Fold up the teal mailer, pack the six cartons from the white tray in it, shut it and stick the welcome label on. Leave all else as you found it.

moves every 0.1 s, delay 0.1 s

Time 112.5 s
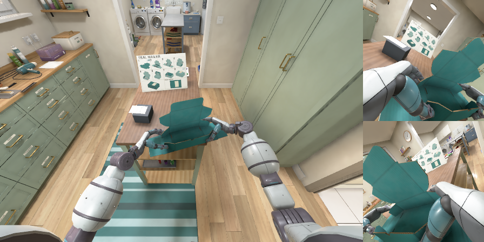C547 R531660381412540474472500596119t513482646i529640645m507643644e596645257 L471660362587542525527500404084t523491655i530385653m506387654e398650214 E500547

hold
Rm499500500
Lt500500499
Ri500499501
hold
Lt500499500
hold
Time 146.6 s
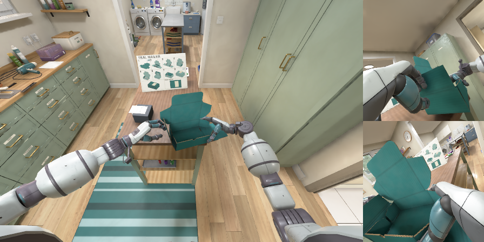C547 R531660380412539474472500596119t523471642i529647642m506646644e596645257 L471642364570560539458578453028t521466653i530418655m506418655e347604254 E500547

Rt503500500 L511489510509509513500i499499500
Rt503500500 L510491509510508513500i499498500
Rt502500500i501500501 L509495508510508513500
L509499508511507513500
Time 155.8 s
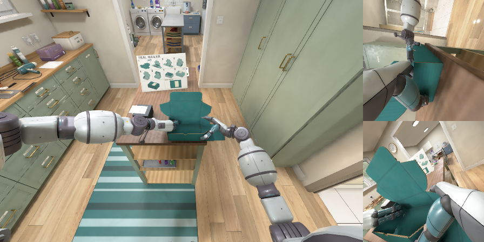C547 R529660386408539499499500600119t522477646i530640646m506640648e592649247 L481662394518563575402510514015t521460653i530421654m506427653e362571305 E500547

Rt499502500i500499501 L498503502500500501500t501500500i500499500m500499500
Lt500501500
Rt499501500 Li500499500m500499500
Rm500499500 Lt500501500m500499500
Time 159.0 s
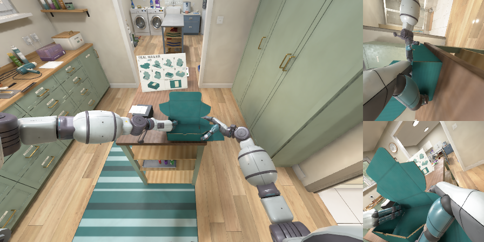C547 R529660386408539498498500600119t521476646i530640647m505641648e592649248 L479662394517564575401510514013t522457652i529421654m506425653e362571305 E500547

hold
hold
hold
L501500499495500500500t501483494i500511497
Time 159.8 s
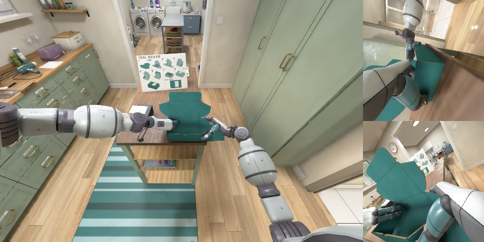C547 R529660386408539498498500600119t521476646i530640647m505641648e592649248 L479663393516573567401511513016t521459653i529421654m506424653e365561311 E500547

L499502496490500500500t501500500i500499500m500499500
L499501498493499500500t501501500i500498500m500497500
Li500498500
Li500498500
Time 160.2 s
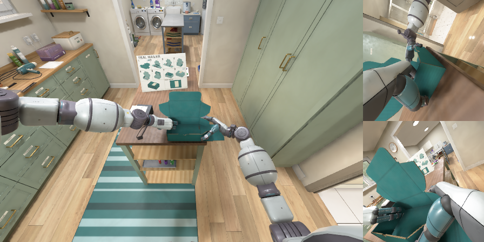C547 R529660386408539498498500600119t521476646i530640647m505641648e592649248 L479664391516580558401512511020t521461653i529418654m506422654e367555314 E500547

Lt500501500i501499500m500500501
Lt500498500i501502500m500499501
Lt501494499i500505499m500501500
Li500504499
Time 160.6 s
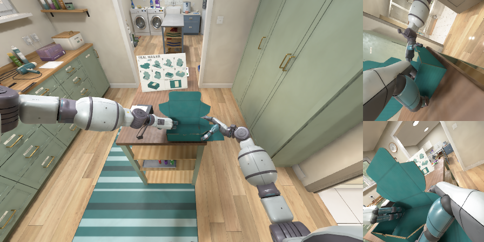C547 R529660386408539498498500600119t521476646i530640647m505641648e592649248 L479664391515580558401511511022t521461653i530416655m506420654e368554315 E500547

Li500504499
Lt501492498i500505499m500502499
Lt501490497i500506499
L500500499t501489497i500507498m500502499
Lt501487496i500508498m500503499
Lt501485495i500510497m500504499
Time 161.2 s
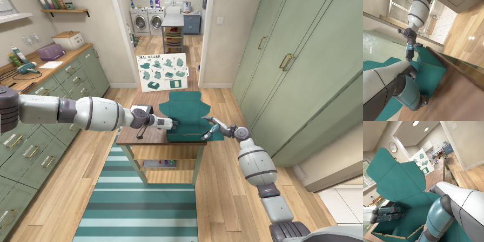C547 R529660386408539498498500600119t521476646i530640647m505641648e592649248 L479664391515580558401511511017t522458653i530419654m506422653e367554315 E500547

Rt501502501 L499500500t501484495i500511497
Lt502482494i500512497m501505499
Lt502480493i499514496m501505498
Lt502479493
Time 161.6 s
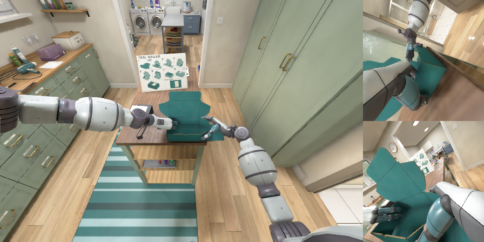C547 R529660386408539498498500600119t522475646i530640647m505641648e592649248 L479664391516580558401511511015t522457652i530420654m506423654e367555314 E500547

Lt502478492i499515495m500507497
Li500514496m500506498
hold
hold
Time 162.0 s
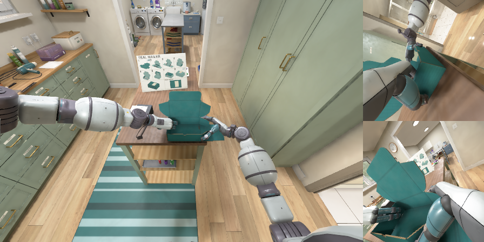C547 R529660386408539498498500600119t521475646i530640647m505641648e592649248 L478664391515580558401511511012t521456652i530422653m506424653e367555314 E500547

hold
L500500499t501484495i500509498m500504499
L499501498500499500500t500500501i500499500m500498501
Lt501491498i500505499m500501500
Lt502481493i499511496m500505498
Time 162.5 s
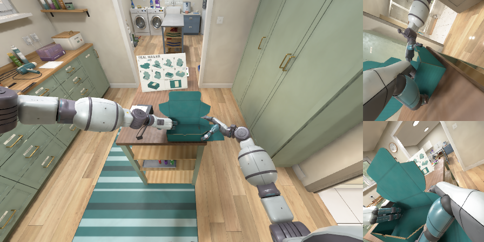C547 R529660386408539498498500600119t521475646i530640647m505641648e592649248 L478664390515580558401512510014t521457653i530421654m506423654e367555314 E500547

L499501500t503477491i499514495m500507497
Lt503477491i500515495m500508497
Lt503478492
R500500500500501500500
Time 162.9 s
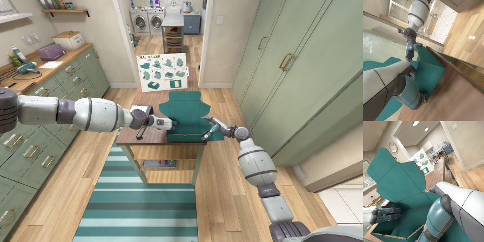C547 R529660386408539498498500600119t522475646i530640647m505641648e592649248 L478664390515580558401511510009t521454652i530424653m506425653e367555314 E500547

hold
hold
hold
hold
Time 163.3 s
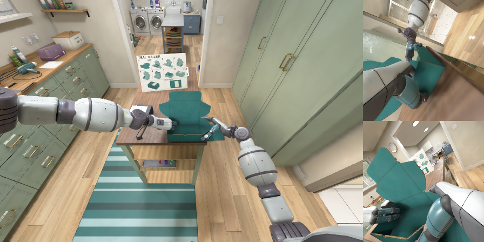C547 R530660386408539499499500600119t521475646i530640647m505641648e592649247 L478664390515580558401511510004t521452651i530427652m506427652e367555314 E500547

hold
Li499509497m501506498
L501499500502500500500t503483494i499508498m501505499
L501500500507500500500t502485495i499507499
L500500500510500499500t502486495i500506498
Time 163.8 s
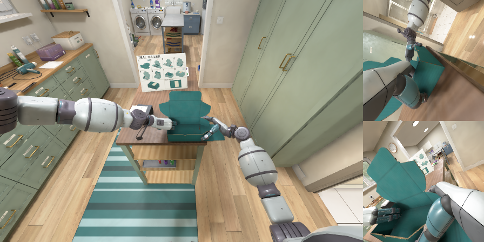C547 R530660386408539499499500600119t521475646i530640647m505641648e592649247 L478664390515579560401511510004t521452652i530427653m506427653e367555314 E500547

L499501499511501499500t502487495i500505498m500504498
L500500500512501499500t502488496i500505498
L500501500511500500500
L500502500509500500500t502489496i500505499
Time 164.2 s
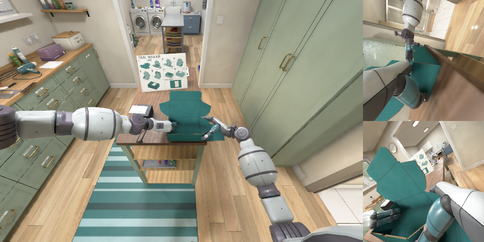C547 R530660386408539499499500600119t522475646i530641647m505641648e592649247 L478664391516568572401510512005t522452652i530427653m506426654e362568306 E500547

L500503501506500499500t501491497i500504499m500504498
L500506500t501493498i500502500m500504499
L500507500t501492497i500503499
L500509501t501490497i500505499m500505498
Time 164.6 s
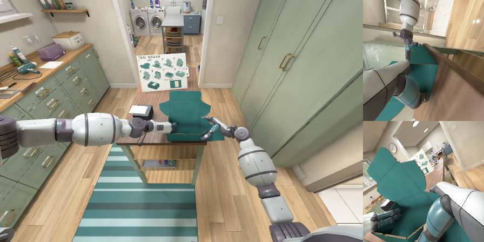C547 R529660386408539499499500600119t522475646i530641647m505641648e592649248 L478665392516565574401510512005t522452652i530426653m506426654e361572304 E500547

L500511500t501489496i500506498m500506497
Rt499502500i500499500 L500511500m500504498
Lt502488496i500506498
hold
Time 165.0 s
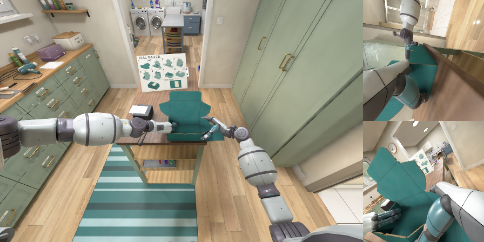C547 R529661386408539499499500600119t522476646i530641646m505641648e592649248 L478665392516566574401511512004t520451651i530427653m506426654e361572304 E500547

Rt499503501i500498501m500499500 Lt503489497
Rt499504502i500497502m500498501
R505499501500501499500t499502501i500498501m500499500
R515499498500502498500t500500499i500500499m500501500 L500509501
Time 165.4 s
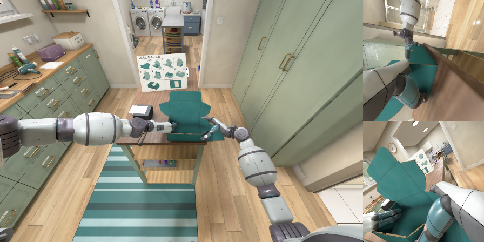C547 R530661386408539499500501600119t522477646i530641647m505640648e592649247 L478665392516566573401511512004t519451651i530426653m506426654e361572304 E500547

R520498497500503498500t500502500i500498500m500499500
R516498498t500506502i500495502m500498501
R509498500t500511504i500492504m500495501
R504499502t500519506i500487505m500493502
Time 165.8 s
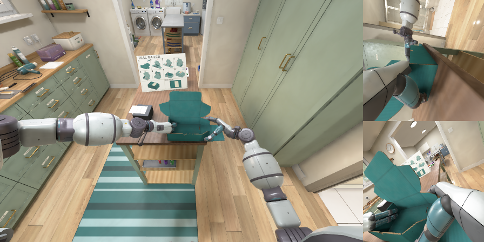C547 R536660384409541502502501600119t521483648i530638648m505638649e595648244 L478665392516566574401511512004t519451651i530426653m506425654e361572304 E500547

R503500502t500513504i500491504m500496501
R503500502t500512503i500491503m500496501
R504500501t500504500i499495501m500499500
R503499501t500496499i499498500m500501500
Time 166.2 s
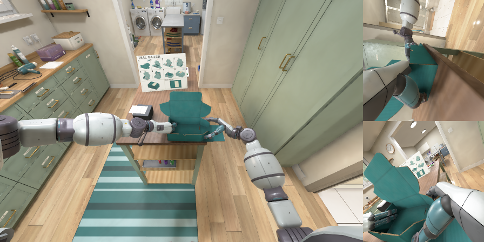C547 R538660384409541502502501600114t521498652i530631651m506633650e596648244 L478665392516566573401511512004t519450651i530426653m506425654e361572304 E500547

R503500501t500493499i500500501m500500501
R503500502500501499500t500493499i500501501m500501501
R504500502m500500501
R503500501t500500501i500497501m500499501
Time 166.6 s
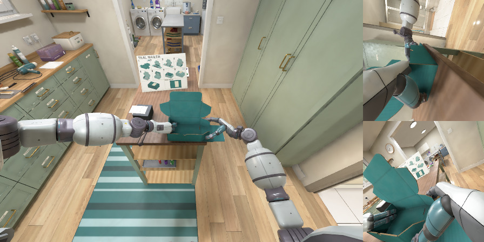C547 R539660385409542503503500600119t521491651i530632651m506634651e597648244 L478665392516566574401511512004t519450651i530426653m506425654e361572304 E500547

R503500501t500502501i500496501m500498501
R504500501t500504501m500497501
R504500502t500505501i500496502m500497501
R504501501t500504501i500496502
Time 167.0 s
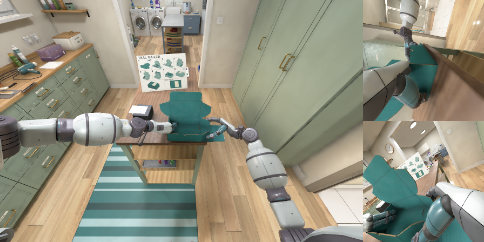C547 R541660384409542503503500600115t521495652i530629652m506631652e598648244 L478665392516566574401511512004t520450651i530426653m506425654e361572304 E500547

R503501501t500511504i500487505m500490503
R503501501t500512504m500490503
R503501501t500515503i500485503m500488502
R503501501500499499500t500508500i500491501
